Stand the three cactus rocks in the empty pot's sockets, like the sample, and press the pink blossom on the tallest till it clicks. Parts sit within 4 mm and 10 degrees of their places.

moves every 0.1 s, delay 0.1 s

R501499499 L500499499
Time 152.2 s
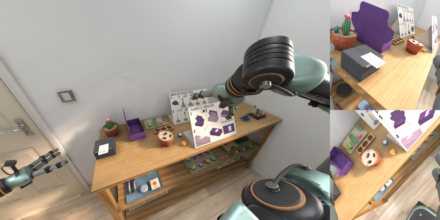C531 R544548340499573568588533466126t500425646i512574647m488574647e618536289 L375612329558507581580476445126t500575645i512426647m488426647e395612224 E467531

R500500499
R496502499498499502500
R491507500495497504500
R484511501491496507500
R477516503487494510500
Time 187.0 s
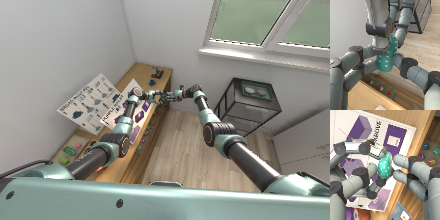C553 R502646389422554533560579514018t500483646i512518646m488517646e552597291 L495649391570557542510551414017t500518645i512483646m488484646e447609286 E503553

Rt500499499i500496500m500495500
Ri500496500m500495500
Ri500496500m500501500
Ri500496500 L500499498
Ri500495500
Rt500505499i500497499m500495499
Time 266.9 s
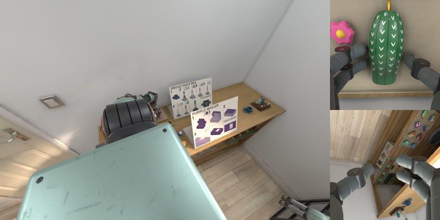C549 R631652246503591542425475561030t500476645i512523646m488523647e560620190 L474697407500600500405500468050t500534645i512467647m488467647e452596343 E566549

Li500505500m500505500
L499498498t500495500i500505500m500505500
Lt500501500i500505500m500505500
Li500505500m500505500
Li500500499m500505500
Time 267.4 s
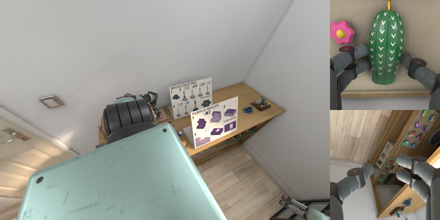C549 R631652246503591541425475561030t500476645i512523646m488523647e560620190 L475697406500600500405500468040t500530645i512473647m488473647e452596343 E566549

Li500499500m500505500
Lm500505500
Lt500495499i500504499m500504499
Lt500483496i500513497m500511496
Lt500473491i500521494m500519493
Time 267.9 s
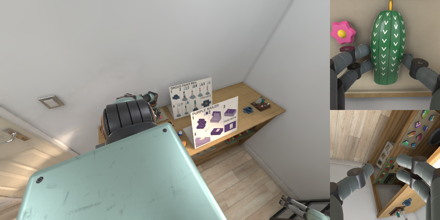C549 R631652246503591541425475561030t500476645i512523646m488523647e560620190 L475697406500600500405500468037t500530645i512475646m488479647e452596343 E566549

Lt500473489i500520493m500520492
Lt500473489i500521493m500522492
hold
hold
R499499500501500500500 L498489499
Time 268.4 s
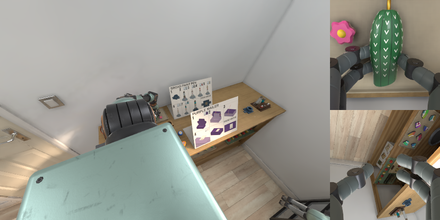C549 R631652246503591541425475561030t500476645i512523646m488523647e559620190 L475697406500600500405500468026t500524644i512480645m488482646e452596343 E566549

R499499502502500501500 L500479498
R498498504503500502500 L507466495499501500500
R499498505504500503500 L516458490496501499500
R499498507505500504500 L528457485494501499500
R500498510506500505500 L538459483493502499500
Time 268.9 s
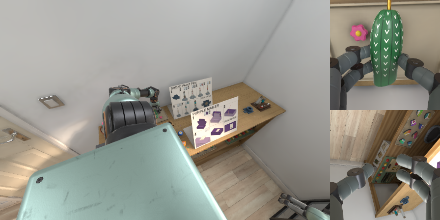C549 R631651249499589546426468559030t500476645i512523646m488523647e561620190 L481681403500600496405499469026t500524644i512480646m488483645e444582348 E566549

R500498512507500505500 L542462483493502500500
R499498513508501505500 L543461485494502499500
R498499512508501505500 L541460486495501499500
R498498512508500506500 L539460487496501499500
R498498512508500506500 L539458489497501498500
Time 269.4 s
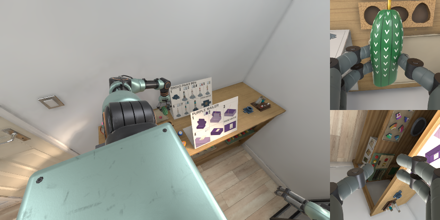C549 R630651256491581557430454555030t500476645i512523646m488523647e564618190 L502662396501599486404497472026t500524644i512480646m488483645e448576352 E566549

R499498511507500506500 L540457490497501497500
R499499511507500506500 L540457492498500497500
R500499511508500506500 L540459493499500496500
R499499510508500506500 L541459494501499495500
R499499509508500505500 L541460495501499494500
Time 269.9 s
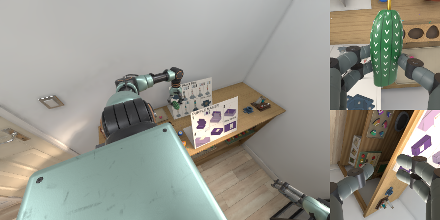C549 R630650263483572567436440548030t500476645i512523646m488523647e567616191 L523641392506598484404502473026t500524644i512480646m488483645e455579354 E566549

R499499509508500505500 L543461494501498493500
R499500508507500506500 L543464494501497492500
R499500508507499506500 L546467493500497491500i500521492
R498500508508499506500 L549470492500497491500
R498499508508500506500 L549474489499497491500
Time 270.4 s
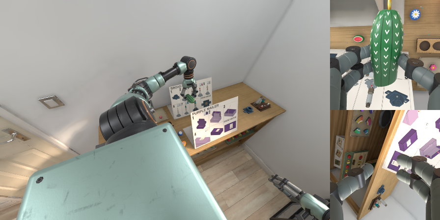C549 R629650269475560576442428538030t500476645i512523646m488523647e570614192 L547624390520597485406515468026t500525644i512481645m488483645e472587353 E566549

R498499507508500506500 L550477487499497490500
R498499506508500506500 L551481484498497490500
R498498505507500505500 L551485482497497491500
R497498506507500505500 L551489478496497492500
R497499506508500505500 L550492475496498493500
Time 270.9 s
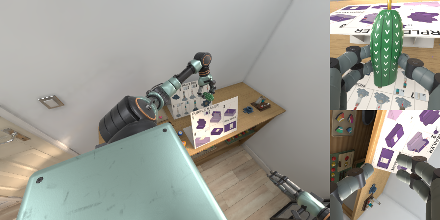C549 R628650273470547583450418528030t500476645i512523646m488523647e573612193 L574615382536591482412528462026t500525644i512481645m488483645e493592349 E566549

R497499505507500505500 L549497472496498494500
R497498504506500505500 L547501469495498495500
R495500504504500503500 L544506466494499497500
R493503505503500502500 L541509463494499498500
R494504505 L537514460494499499500
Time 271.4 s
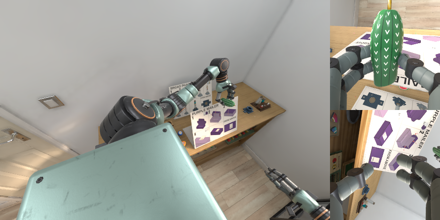C549 R626651276467537587456412520030t500476645i512523646m488523647e574610194 L598617366543587474414529457026t500525644i512481645m488483645e512595338 E566549

R495502504 L535518458494499500500
R497500501 L530522456493500502500
L526525455493500503500i500521491m500519493
L521527454493500504500
L517529454493500505500
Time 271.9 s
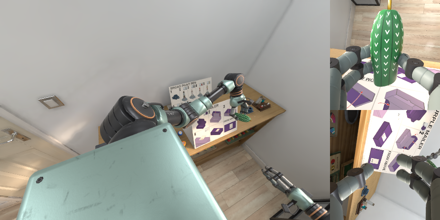C549 R625652278467536587456412520030t500476645i512523646m488523647e574610195 L613630344539585464414520454026t500525644i512481645m488483646e524599325 E566549

R498499499 L512531454493500505500
L508532455494500506500
L503532454494500507500
L501531454494500507500
L498532454494500507500
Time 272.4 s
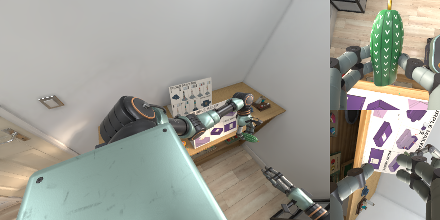C549 R625652278467536587456412520030t500476645i512523646m488523647e574610195 L618647320530584454412505452026t500525644i512481645m488483646e529604312 E566549

L496532453494501507500
L494530455495501507500
L492528458495500507500
L492520468496500506500
L493513477497500504500
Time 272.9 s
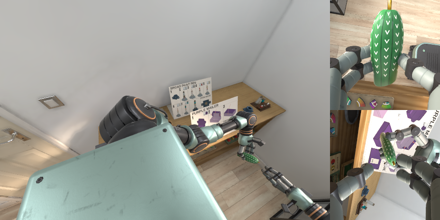C549 R625652278467536587456412520030t500476645i512523646m488523647e573610196 L615662299519582446412489453026t500525644i512481645m488483646e529607301 E566549

L496505489
hold
hold
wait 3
R498498499 L498499501
hold
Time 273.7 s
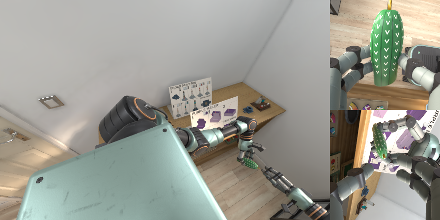C549 R625652278467536587456412520030t500476645i512523646m488523647e574610196 L614664296518582446412488453026t500525644i512481645m488483646e529608300 E566549

hold
hold
R496499503500499498500
R494500508499497496500
R490504513499497496500
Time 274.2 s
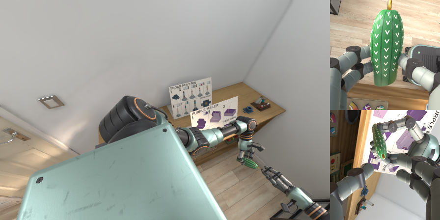C549 R624652280466537586454413519030t500476645i512523646m488523647e573610197 L614664297518582446412488453026t500525644i512481645m488483646e529608300 E566549

R487509517500498497500
R486513517
R487512516
R490510511
R492507508
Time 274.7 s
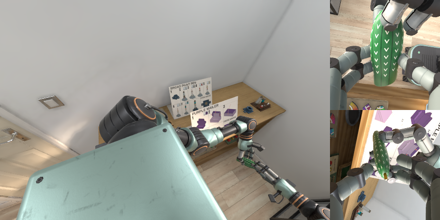C549 R619658288466538586452415518030t500476645i512523646m488523647e572608202 L614664297518582446412488453026t500525644i512481645m488483646e529608299 E566549

hold
hold
hold
Rt500505500i500495500m500495500
hold
Rt500505500m500495500
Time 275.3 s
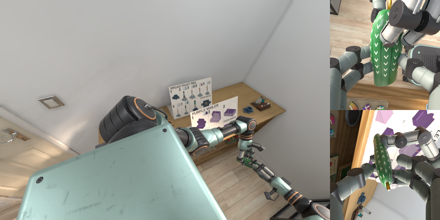C549 R618659289466538586451415519027t500478645i512521646m488521647e572608203 L614664297518582446412488453026t500525644i512481645m488483646e529608300 E566549

Rt500505500i500495500m500495500
Rt500502500i500495500m500495500
Rt500499500i500495500m500495500
Ri500495500m500495500
Rt500502500i500499500m500499500
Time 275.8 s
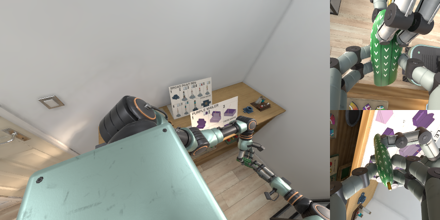C549 R618659289466538586451415519018t500480646i512515647m488515647e572608203 L614664297518582446412488453026t500525644i512481645m488483646e529608300 E566549

Rt500514495i500493497m500493497 Li500522490
Rt500524489i500486493m500485493
Rt500530484i500479490m500479489
Rt500528485i500479490m500479490
Ri500479490m500479490
hold
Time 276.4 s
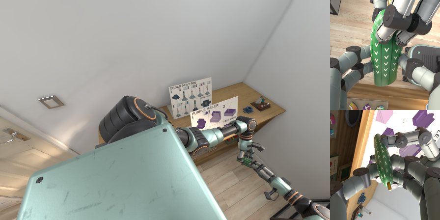C549 R618659289466538586451415519013t500484645i512514646m488513646e572608203 L614664297517582445412488453026t500525644i512481645m488483646e529608300 E566549

R498498499
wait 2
Lt500486496i500511496m500509497
Lt500499500i500501500m500501500
Lt500501500i500499500m500499500
Lt500502500i500497500m500497500
Lt500503500i500496500m500496500
hold
Lt500502499
